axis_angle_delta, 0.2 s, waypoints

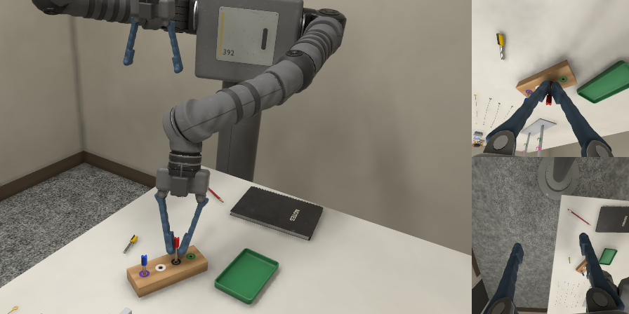R 354 -217 324, 0 0 -100, 13 99 0, 124. L 727 -57 53, 32 1 -95, -4 100 0, 4. Camera 1349 80 574, -90 -5 -44, -10 99 9

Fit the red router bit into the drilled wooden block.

left position: 0.0 0.0 -0.1; rotation: -0.68 0.29 0.67 0.9; gripper: 0.0
